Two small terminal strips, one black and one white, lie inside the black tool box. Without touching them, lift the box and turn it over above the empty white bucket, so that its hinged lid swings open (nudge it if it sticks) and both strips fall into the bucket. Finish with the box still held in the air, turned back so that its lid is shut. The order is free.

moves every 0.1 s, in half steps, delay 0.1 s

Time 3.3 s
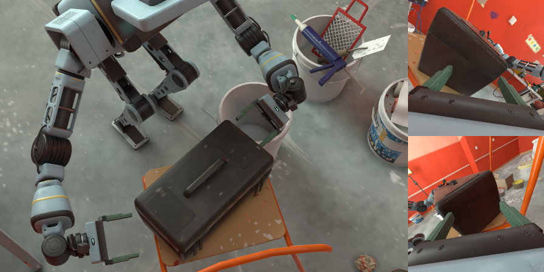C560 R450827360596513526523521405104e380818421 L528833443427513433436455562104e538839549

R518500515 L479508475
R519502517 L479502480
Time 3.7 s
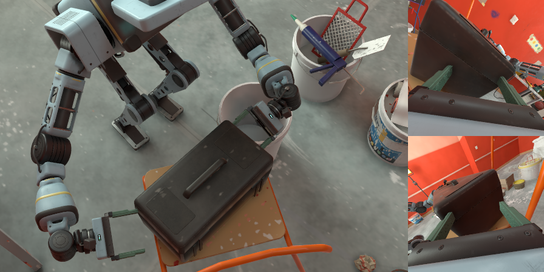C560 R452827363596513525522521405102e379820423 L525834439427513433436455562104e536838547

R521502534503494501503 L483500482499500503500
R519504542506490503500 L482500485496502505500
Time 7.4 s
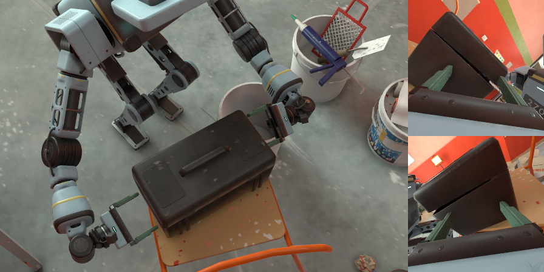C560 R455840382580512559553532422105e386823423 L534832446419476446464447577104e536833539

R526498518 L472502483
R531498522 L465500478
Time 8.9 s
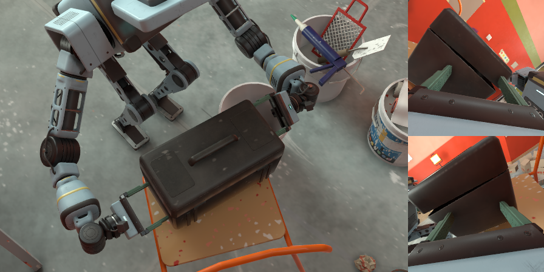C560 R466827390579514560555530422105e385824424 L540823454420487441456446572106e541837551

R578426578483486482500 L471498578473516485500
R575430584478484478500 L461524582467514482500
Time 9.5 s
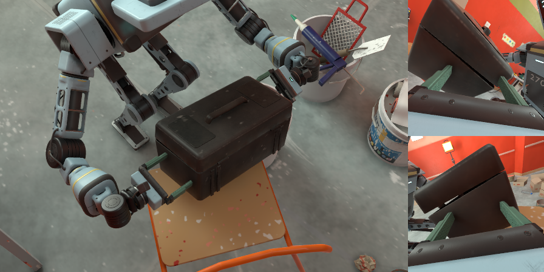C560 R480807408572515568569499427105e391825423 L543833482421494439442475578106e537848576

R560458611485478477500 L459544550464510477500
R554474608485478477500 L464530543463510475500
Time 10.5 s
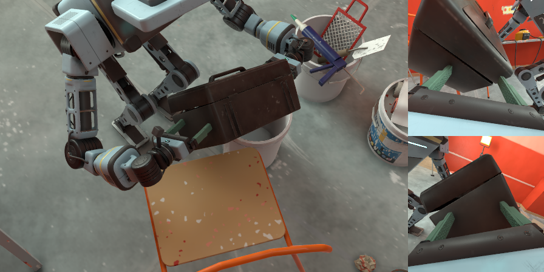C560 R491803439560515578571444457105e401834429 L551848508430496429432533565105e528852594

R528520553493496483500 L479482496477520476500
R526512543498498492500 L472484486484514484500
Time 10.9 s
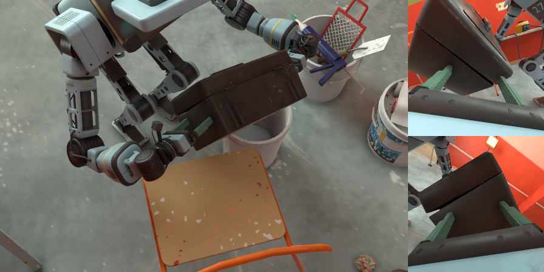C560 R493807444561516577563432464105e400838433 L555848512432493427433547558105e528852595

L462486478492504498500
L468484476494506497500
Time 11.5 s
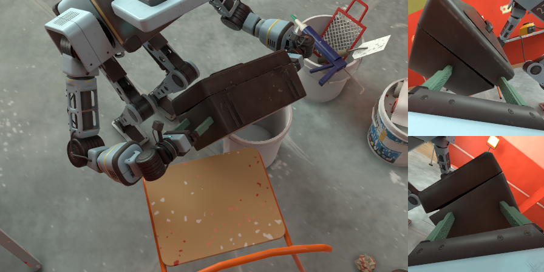C560 R493807444561516578564432464105e401838432 L554848512434489425430546555105e526853595

R517502530503496501500 L474484478494498501500
L475478480502502508500
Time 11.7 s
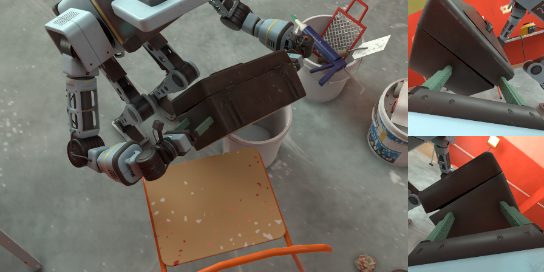C560 R493807444560517578565433465105e401837432 L553848513435489425429546554105e525854596

L478470480512508514500
L479466482517512518500
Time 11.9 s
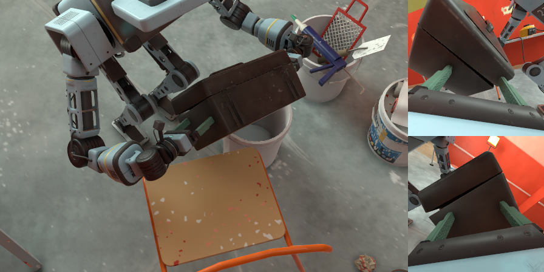C560 R493807444560517578565434464105e401837432 L553848513434489425429542556106e525854596

L479468482521512520500
L477468483522512522500
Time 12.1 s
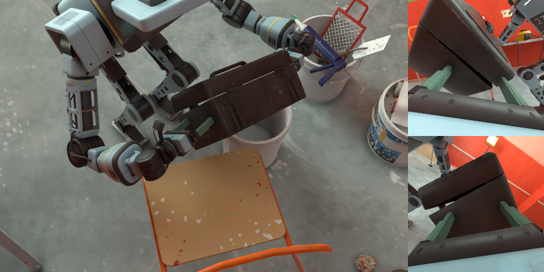C560 R493807443561516578565434462105e401837432 L554846514432492428429531563107e528852598

L479468482522512522500
L479468482522514522500
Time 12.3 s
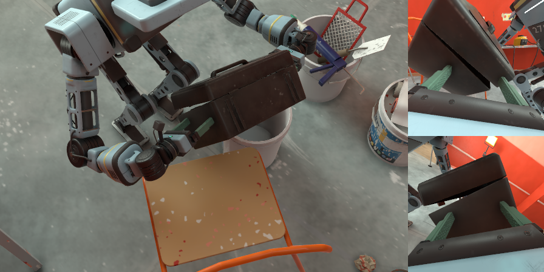C560 R493807443561516577565435462105e401837432 L554844515430492429429523567106e529851598

L479470482521514520500
R513504532 L478474480512510514497
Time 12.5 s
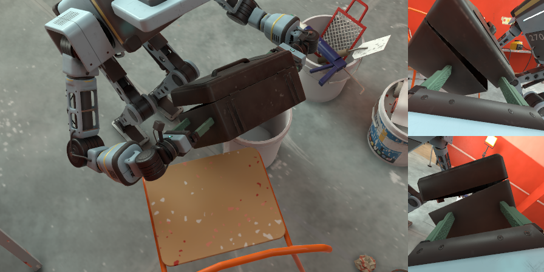C560 R493807443562516577565434462105e401837432 L554842515427493432431510572107e533849599

hold
hold
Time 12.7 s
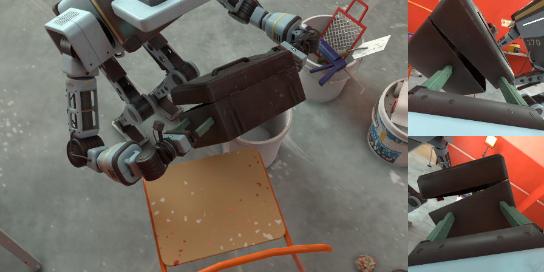C560 R493807443562516577565434462105e401838432 L554842515427494432432507573105e533848599

L477486479499504503500
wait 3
R515506535495492491500 L479482482498502501500
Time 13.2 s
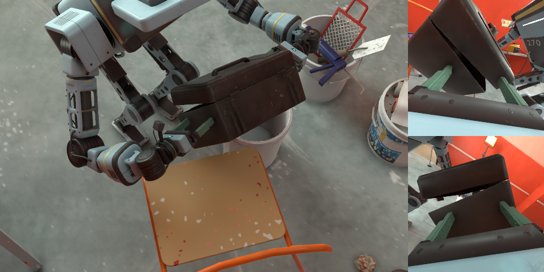C560 R493807443562516577565434462105e401838432 L554842515427494432432507573105e533848599

R518510540493494483500 L483480486497500499500
R520512548488494479500 L487478493494500497500
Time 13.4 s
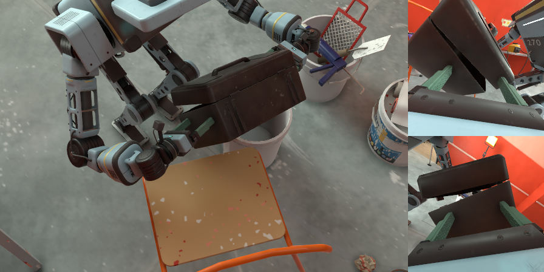C560 R493808444562516577563431463105e400839433 L555842516428495431431508572104e533848600

R523512549486492476500 L489476497493500495500
R523514549486492476500 L489476497493500492500
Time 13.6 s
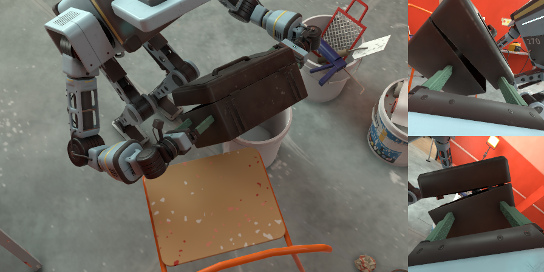C560 R494809446563516576558425467105e401840435 L557841518428495431431512571105e534848601

R522516547486492476500 L488476495495502491500
R519514547488492479500 L484478493496502493500
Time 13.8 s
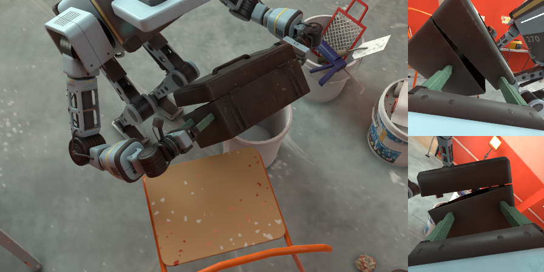C560 R495810447563515576554422470105e401841436 L558840520428496430431515571105e534847602

R519510542490492483500 L480480488496502497500
L477486483497502499500
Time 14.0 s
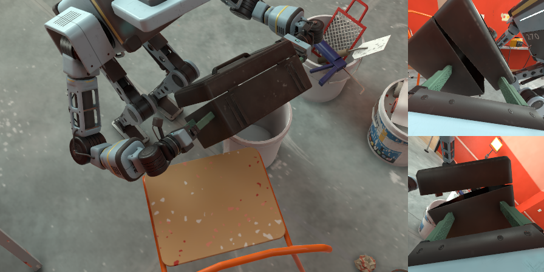C560 R495812449564514575549417474105e401843438 L559839522429497430431518570105e534846603

hold
L476488477
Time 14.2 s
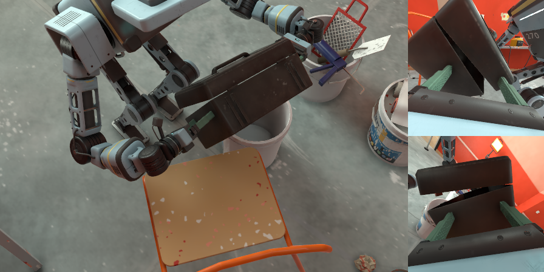C560 R496812449564514575549416474105e401843438 L559839522429498430431519569105e534846603

hold
R514500533
R513504536494492490500 L477490479496502497500
R514508538487492482500 L476494481489500492500
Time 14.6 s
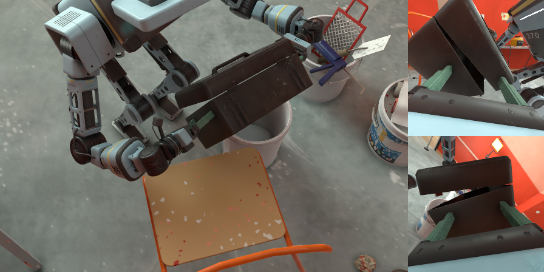C560 R496812449564514575548416474105e401843438 L559839522429498430431519569105e534847604

R515512540482490476500 L476498486483496486500e475520489
R516514541477488472500 L476502486479494482500e471522489
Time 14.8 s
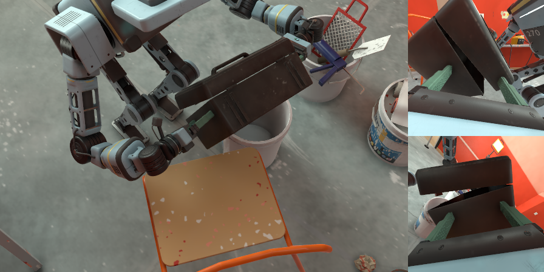C560 R496813449565514575544413479105e401844439 L559839523430497429431526567105e532848603

R516516541474488471500 L478506485475494480500
R518516540473488469500 L480506484475494480500
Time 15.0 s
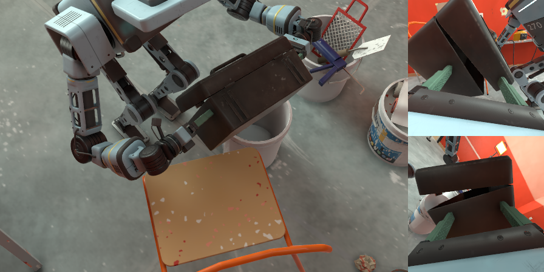C560 R496815450564515575536408487105e401845441 L559841524432497427431537562105e530849603

R517518539473488472500 L479508482475494480500
R517516539473488472500 L479512482475494480500
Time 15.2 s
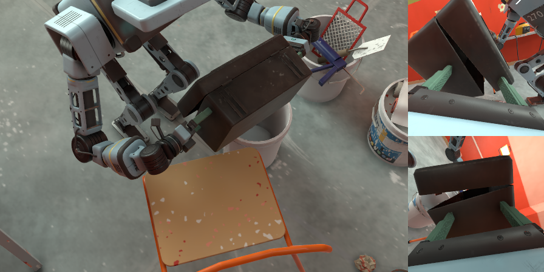C560 R496817451565516575527404497105e401846442 L559843525434496425433549557105e528850603

R519518538471490473500 L477514483473494481500
R519518538472492474500 L475514484474492482500
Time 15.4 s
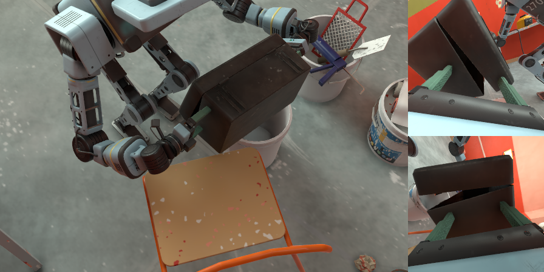C560 R497818452565517574518402506105e402847443 L559846525435494424436559549105e526852602

R516520537472494474500 L472516486476492481500
R514522538473496472500 L468516488476490481500
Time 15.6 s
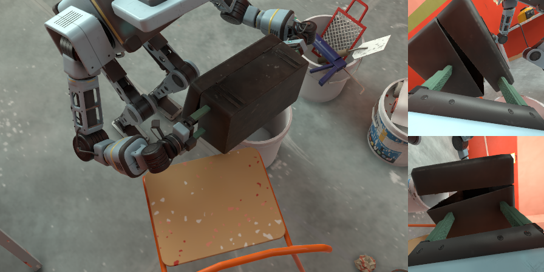C560 R497820453566518573510402515105e401848445 L558849526438491422439568541105e523853602

R515524535473500472500 L465518490476490481500
R514522533474502471500 L464516488476490481500
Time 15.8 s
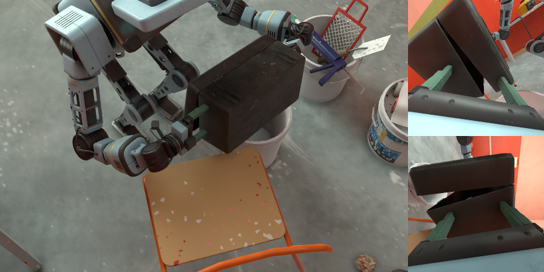C560 R497822453568517571500403524105e400850447 L557852528440489421444576532105e519855602

R513520532476502470500 L462512485476490481500
R510518531476502470500e499524544 L462508485478490480500
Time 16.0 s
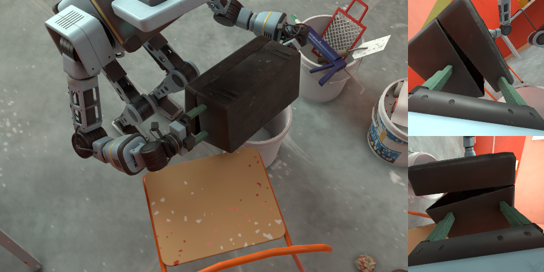C560 R497823454570516569493405529104e399851449 L556854529442487420447581526104e517856602

R510512531481500474500 L463502484480490484500
R510508531483498478500 L467496482482492485500
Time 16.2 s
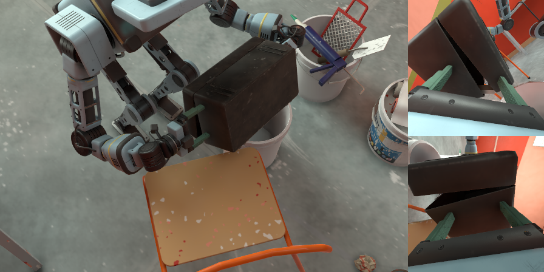C560 R497825454573513567481409537104e397853454 L553857530445485418454588515104e511857602

R510506531484496484500 L470492480485496490500
R512502530487496489500 L474488478489498492500
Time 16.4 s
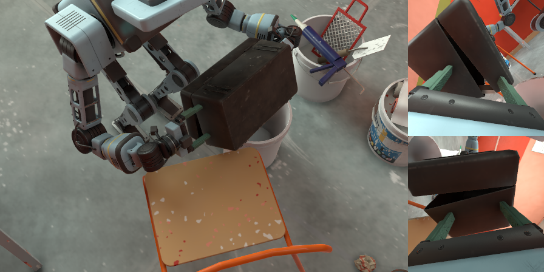C560 R496825454574511567476412541104e397854454 L552858531446484417458590510104e510858602

hold
L479484475
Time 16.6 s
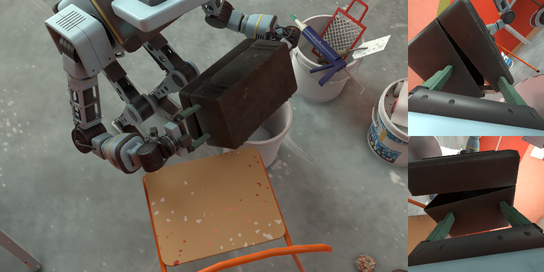C560 R496825455573510568471414543104e397854455 L551858532447483417461592506104e509858602

R516504528
hold
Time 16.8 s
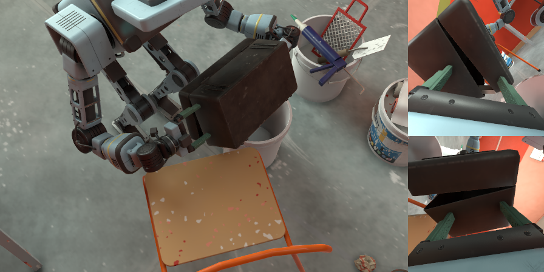C560 R496825455573510568472414543104e397854455 L551858532447483417461592506104e509858602

R516504528495498498500 L481484474496500500500
R514502529492496493500 L477484476493500495500
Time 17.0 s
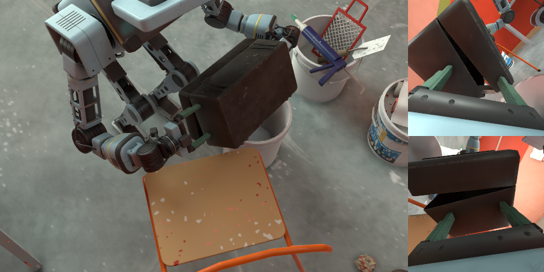C560 R496825455573510568471415543104e397854454 L551858532447483417461592505104e508858602

R511498533490492487500 L475482475490498490500
R508490535485490481500 L471476477487498485500
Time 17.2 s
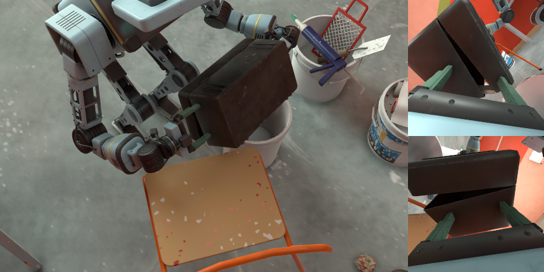C560 R496825455572509569467417545104e398854455 L550858532447482417465594502104e508858602

R508480539482488476500 L469472478486498478500
R506472540481486474500 L469466481488500475500
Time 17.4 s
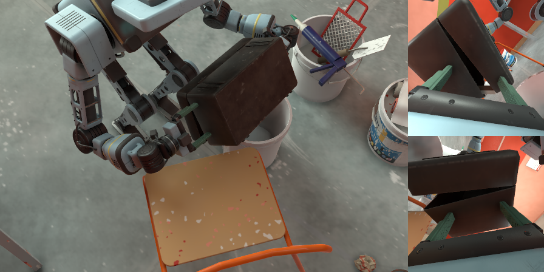C560 R495824455570508571462421548104e398854454 L550857532447482417470595498104e507859602

R505468541479488475500 L467466482494502473500
R506462543479490475500 L468464484501504474500
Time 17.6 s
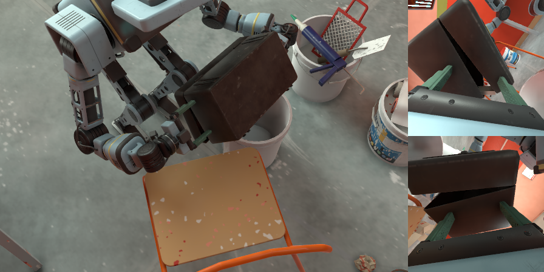C560 R494821456568508573453428551104e399853453 L549854533447481418478597492103e506859602

R506462543478490478500 L469466485509504475500
R507464542482492480500 L472468486512504473500
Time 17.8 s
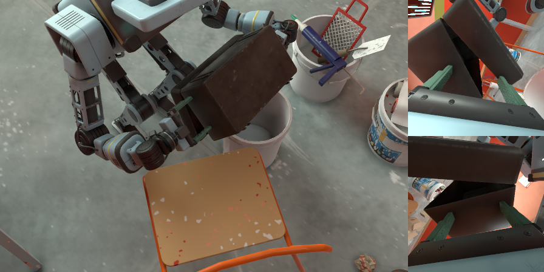C560 R492816458565509575444439556104e401852451 L548850535445484418486599490103e505858604

R508468539484494484500 L474472482513502474500
R510476538488496486500 L475478480513502479500
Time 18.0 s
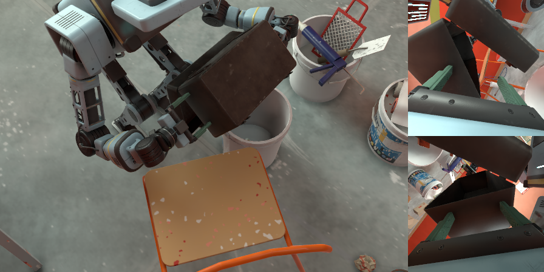C560 R492813459564509576440444557104e402852450 L547848536444487418491599490103e506858605

R512482534491498489500 L477484479515502482500
R516490532
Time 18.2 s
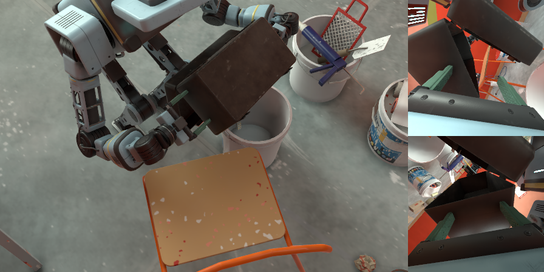C560 R491811459563510577437449558104e403851449 L547846537443490418496599491102e506858606

L480494472
hold
